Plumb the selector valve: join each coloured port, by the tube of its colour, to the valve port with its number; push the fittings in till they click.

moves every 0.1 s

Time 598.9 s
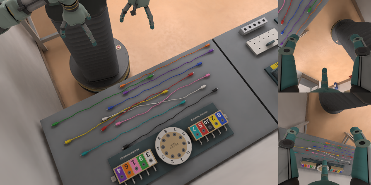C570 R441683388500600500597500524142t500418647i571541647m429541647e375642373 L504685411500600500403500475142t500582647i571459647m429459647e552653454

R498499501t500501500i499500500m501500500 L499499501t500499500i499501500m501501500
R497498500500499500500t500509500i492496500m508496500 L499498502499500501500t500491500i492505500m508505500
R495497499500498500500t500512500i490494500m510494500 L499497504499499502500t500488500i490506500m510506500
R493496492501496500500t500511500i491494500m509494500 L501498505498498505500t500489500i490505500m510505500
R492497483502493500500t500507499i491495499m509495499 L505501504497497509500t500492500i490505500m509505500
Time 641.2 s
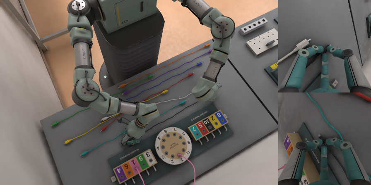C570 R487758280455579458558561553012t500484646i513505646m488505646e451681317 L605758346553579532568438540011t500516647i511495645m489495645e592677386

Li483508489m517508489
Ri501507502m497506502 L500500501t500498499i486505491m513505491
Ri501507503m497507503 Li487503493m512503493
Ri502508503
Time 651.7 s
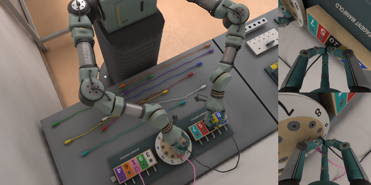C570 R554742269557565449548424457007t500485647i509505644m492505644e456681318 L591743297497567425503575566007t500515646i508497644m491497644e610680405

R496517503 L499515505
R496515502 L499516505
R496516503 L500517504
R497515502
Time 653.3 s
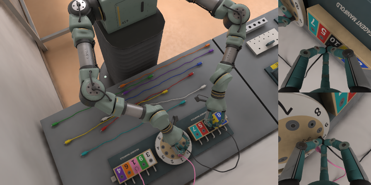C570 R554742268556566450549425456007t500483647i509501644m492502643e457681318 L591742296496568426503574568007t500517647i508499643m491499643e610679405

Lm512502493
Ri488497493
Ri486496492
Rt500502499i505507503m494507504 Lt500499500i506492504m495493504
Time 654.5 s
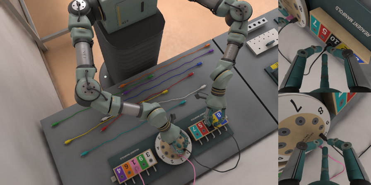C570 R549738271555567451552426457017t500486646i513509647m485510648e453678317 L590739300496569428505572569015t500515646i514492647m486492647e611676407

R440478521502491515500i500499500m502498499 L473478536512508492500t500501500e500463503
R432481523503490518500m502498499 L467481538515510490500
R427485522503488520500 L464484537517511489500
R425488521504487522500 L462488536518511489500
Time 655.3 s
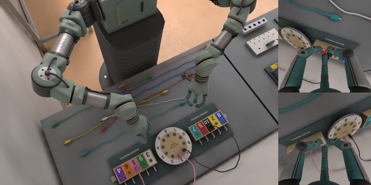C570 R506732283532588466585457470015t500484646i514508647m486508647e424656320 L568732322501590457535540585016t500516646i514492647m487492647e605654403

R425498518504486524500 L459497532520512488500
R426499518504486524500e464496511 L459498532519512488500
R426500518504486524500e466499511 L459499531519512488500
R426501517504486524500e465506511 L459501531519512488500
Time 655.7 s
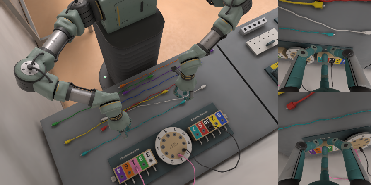C570 R483732288515595473597480483015t500484646i514508647m486508647e411653324 L556732332509596475550517585016t500516646i514492647m487492647e595645395

R426502517504487524500e467509511 L460502531519512488500
R426503517504487524500e467510512 L460503531519512487500
R426503517504487524500e469513512 L460504531520512488500
R427504517504486524500e470512513 L460505531520512488500
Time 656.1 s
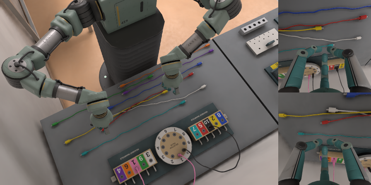C570 R459733293494597477600505496015t500484646i514508647m486508647e400656328 L544733341520598493561493579016t500516646i514492647m487492647e580640387

R427506517504486524500e469516514 L460507531520512488500
R427508517504486524500e469519515 L460508531519512488500
R427510516503487524500e467522517 L460510532519512488500
R427511517503487524500e468524519 L460512531519512488500e446520475
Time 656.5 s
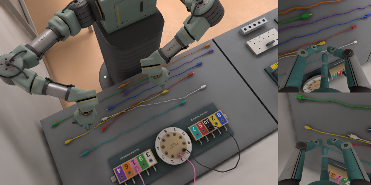C570 R436736297474594479595529512015t500484646i514508647m486508647e389661333 L532736351532594510568470567016t500516646i514492647m487492647e563640379

R428514517503487523500e469524520 L460515531519512488500e451531476
R429517517504487523500e469527522 L460518531519512488500e454543476
R432522517504487522500e471528522 L460523530518512489500e455551478
R437527517503488521500 L462528527517511489500e456556481
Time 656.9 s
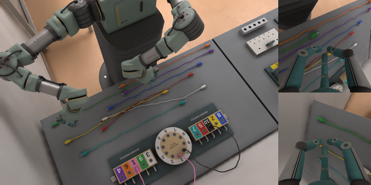C570 R414742302455586477583550526015t500484646i514508647m486508647e379669340 L520742360546586523570449549016t500516646i514492647m487492647e548650372

R449531515502490518500 L467532522514509491500e461562484
R463532512501493514500e490520509 L473533516510507493500e472560489
R479527509501495509500 L482528510506504496500e481551493
R490520506 L490522506e491536497
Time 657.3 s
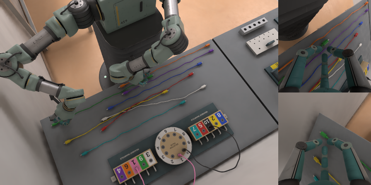C570 R401751305445580475572561533015t500484646i514508647m486508647e374676344 L512751365554579529569439538016t500516646i514492647m487492647e538668367

R497511504 Le495522498
Re502503498 L499506502
hold
hold
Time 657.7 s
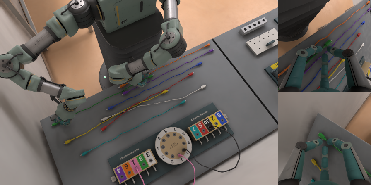C570 R401754306444579474572561534015t500484646i514508647m486508647e375677344 L511754365554579529569438538016t500516646i514492647m487492647e537673367

L500499501
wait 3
R502498502 L501499501
L502499501
hold
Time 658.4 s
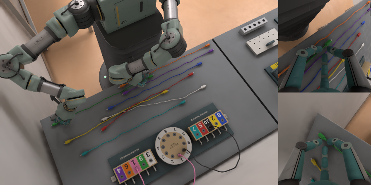C570 R401754306445579474572561534015t500484646i514508647m486508647e375677344 L511754365554579529569438538016t500516646i514492647m487492647e538673367

R502498501
hold
R501498501
hold
hold
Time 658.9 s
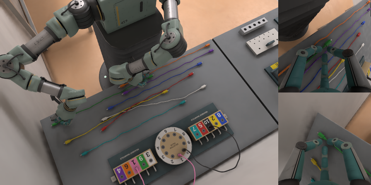C570 R402754306445579474572561534015t500484646i514508647m486508647e375677344 L511754365554579529569438538016t500516646i514492647m487492647e538673367

R498498501 L502499503
R495499500500499500500 L505499505e506504500
R491501498500497500500 L509501507500501500500e512509500
R486503497499496500500 L513504509e516512500
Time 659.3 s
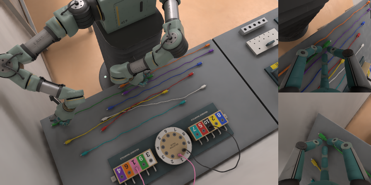C570 R400754305445579474571561535015t500484646i514508647m486508647e374677345 L513754366554579529569438537016t500516646i514492647m487492647e539674367

R486507496499495500500e492504509 L514508509e515515501
R488510497e495505507 L512512508
R492511498 L508513506
R496509499 L504512504
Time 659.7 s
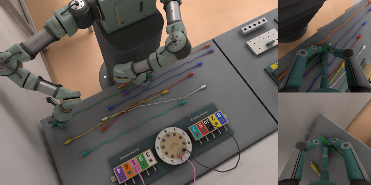C570 R396757304446579471570561537015t500484646i514508647m486508647e371679347 L516758368555579529570438537015t500516646i514493646m487493647e544678367

R499506501 L502508503
R500503501
Lm499496501
Ri501503501 L502503501i502496502
Ri501504501m499503501 L502503501501500500500t500499500i502495503m498494502
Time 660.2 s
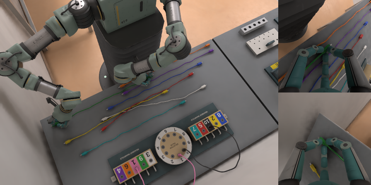C570 R396758304446579471570561537013t500484646i513505646m487505645e372679347 L516759368555579529570438537012t500516646i512496645m488496645e544679367

Ri501505501m499504502 Li502494503m498493502
Rm498504502 Li503493503m498492503
Ri501506502m498505502 Li503492503m498491503
Li503491504
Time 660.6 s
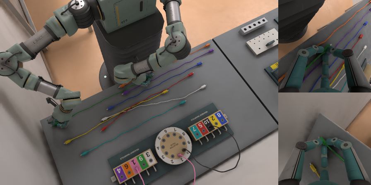C570 R396758304446579471570561537013t500484646i513505645m488505645e372679347 L516759368555578529570438536011t500516646i512496645m488496645e544679367

Ri501506503m497506503 Li481508487m519508487
Ri501507503
Rm497506503 Li484508489m515508489
Ri502508502m497507503 Lt500496499i486504492m514504492
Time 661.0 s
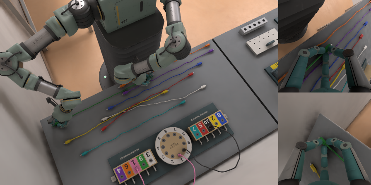C570 R396758304446579471570561537013t500484646i513506646m488506646e372679347 L516759368555578529569438536008t500518647i509499642m491499642e544680367

Lt500494499
Ri502508502m496507503
Ri502509502m496507503 Lt500494498i487504492m513504492
Rm495508503
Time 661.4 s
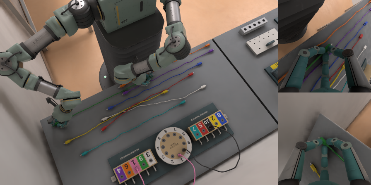C570 R396758304446579471570562537013t500484646i513507646m488507646e372679347 L516759368555578529569438536008t500518647i509498643m491499643e543679367

hold
Ri502509503
hold
Ri502510503m494508503
hold
Rm494509503
hold
Ri483491489m517490489
Ri482490488m519489487
Ri485491490m516491489
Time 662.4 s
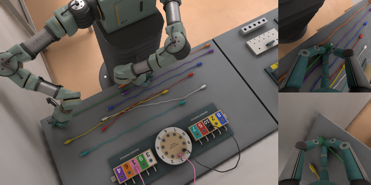C570 R396759304446579471570561537007t500483647i509502643m491502643e372679347 L516759368555578530569437536008t500518647i509498643m491499643e543679367

Rt500502500i488496493m512496493
Ri489497494m512497494
Rm511497494
Rt500503499i489497495
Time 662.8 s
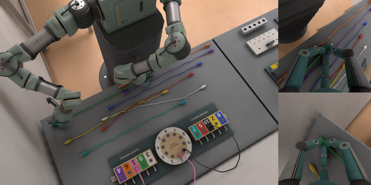C570 R396759304446579471570561537007t500483647i509502643m491502643e372679347 L516759368555578529569438536008t500518647i509498643m491499643e543679367

hold
hold
hold
R501491502 L500493501
R503482502500501500500 L500484499499499501500
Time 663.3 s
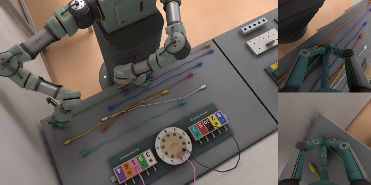C570 R396759304446579471570561537007t500483647i509502644m491503643e372679347 L516759368555578529569438536007t500518647i509498643m491498643e544679367

R509464501500504497500 L500466495497496503500
R516449499500508494500 L501450491495493505500e516459503
R525440497500513490500 L504440486492488508500e525452506
R531438494501517487500 L507438483490485510500e534453510
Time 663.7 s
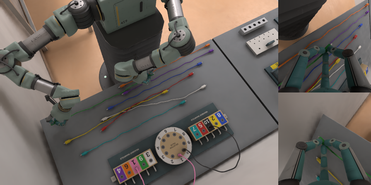C570 R400746303448582475575558532007t500484647i509502644m491502643e371676348 L516747366550582529569442543007t500517647i509498643m491498643e547669368

R534443492501519485500 L510442480489482512500
R535448490501520484500 L512448478489482512500
R535454489501521484500 L513454477489481513500
R536458489501521484500 L514459477488481512500
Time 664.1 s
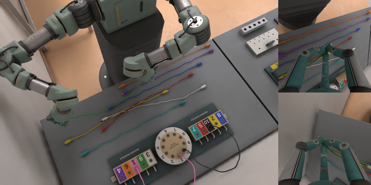C570 R410731300458590485588544516007t500484647i509502644m491502643e374670344 L519731359534590527566457561007t500517647i509498643m491498643e559656372

R536462489501521484500 L515462476488481512500
R537464489501521484500 L516464475488481512500
R538466488501521484500 L516466475488481513500e534492516
R540467487501521484500 L516467474488481513500e532495516
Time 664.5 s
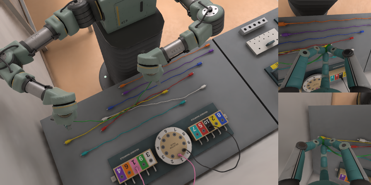C570 R422720297472596494596528495007t500484647i508502644m491502643e380664340 L523720351517596520556474579007t500517647i509498643m491498643e571650378

R541468486500521483500 L517468473488481513500e530498515
R543469486500521483500 L517469471488481513500
R544470485500521483500 L518470470488481512500
R546471484500520483500 L518471468487481512500
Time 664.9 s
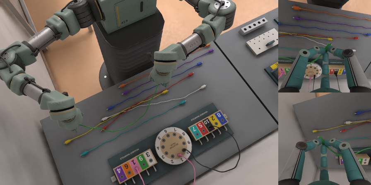C570 R435711292488599499596511474007t500484647i508502644m491502643e386658336 L527711341500600510541491591007t500517647i509498643m491498643e580649383

R549471483500520483500 L519472466487481512500
R551472481499520483500 L520472463486482512500
R554473479499520483500 L521473461486482511500
R556474477497520482500 L523474457485483510500
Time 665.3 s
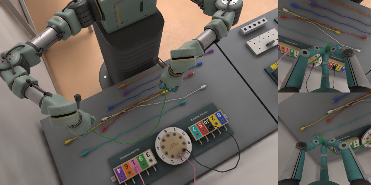C570 R451703286506600500588495454007t500484647i509502644m491502643e394654332 L533703329487599495523508597007t500517647i509498643m491498643e586649387

R559475474496519481500 L524476454484483509500
R561477471494518481500 L525478450482484508500
R562480468492515481500e531496487 L527481447480486506500
R563483465489513481500 L528483444478488504500
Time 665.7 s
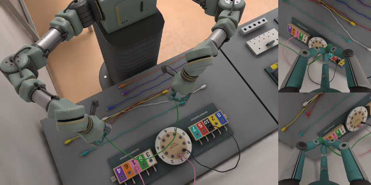C570 R470696277525597492575476438007t500484647i508502644m491502643e403652327 L540696313481595475504526596007t500517647i509498643m491498643e588651388

R562487462486510481500 L530488442477491501500
R560492459483508481500 L530492441476493498500
R557499458480505482500 L530500441475495495500
R553508458478504483500 L529508442475497492500
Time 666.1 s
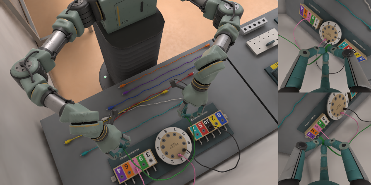C570 R489693264541588475562453437007t500484647i508502644m491502643e411654324 L549693294484586451496549587007t500517647i509498643m491498643e588657386

R549522461477502485500 L527522447475498491500
R543537466478501487500 L524537453477499490500
R535552476481500490500 L518553465481500491500
R525564486485500492500e509543492 L512564477485500492500
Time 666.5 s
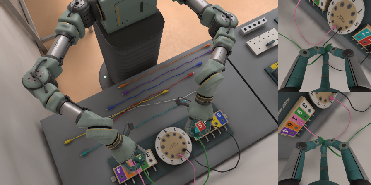C570 R503702251552573456552432448007t500484647i508502644m491502643e416664320 L557702278493573432500568573007t500517647i509498643m491498643e587668383

R515570497490499495500 L505571490490501494500
R507571505493499497500 L500571499493501496500
R502564509 L497564506
R499555511498500499500 L495555509
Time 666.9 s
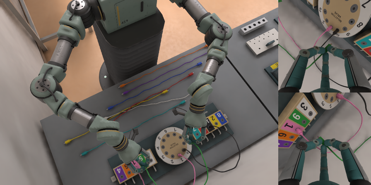C570 R507720250555567450549426455007t500484647i508502644m491502643e416676319 L559721274496567426504574567007t500517647i509498643m491498643e588683384

R498540510 L496540509
R498527508 L497527507
R499514505 L498514505
R499506504 L499506504
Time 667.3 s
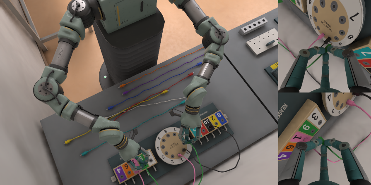C570 R507734252556566449548425455007t500484647i508502644m491502643e415682320 L558734276496566425505575566007t500517647i509498643m491498643e589691385

hold
hold
hold
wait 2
R501500502 L500500502499500500500
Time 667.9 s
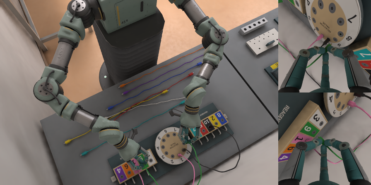C570 R506735252556566450549425455007t500484647i508502644m491502643e415682320 L557735277496567425505575566007t500517647i509498643m491498643e589691386

R501503502 L500503502
R501506502 L500506502
R501508502 L499508502499500500500
R501509502 L499508502
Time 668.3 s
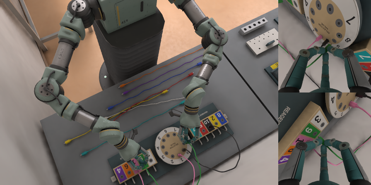C570 R507737252556566450549425455007t500484647i508502644m491502643e415683320 L557737277496566425505575566007t500517647i509498643m491498643e589693386

R501509502 L499509502499500500500
R500508502 L500508502499500500500
R500506502 L500507502
R500504502 L500505502
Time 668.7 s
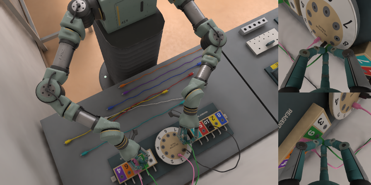C570 R507740252556566450549425455007t500484647i508502644m491502643e416685320 L557740277496565424505576565007t500517647i509498643m491498643e588695386

R500504502 L500504502
R500505502 L500505502
R500507502 L500507502
R500508502 L500508502
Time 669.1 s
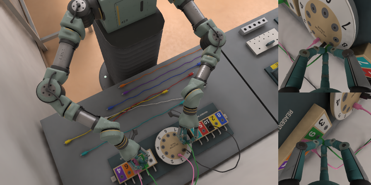C570 R507741253556566449548424456006t500484647i508503644m491503643e416686320 L557741277496565424505576565007t500516647i509497643m491498643e588696386

R500509502501501501500 L501509502
L501508502t500497499
hold
R500506501501500501500
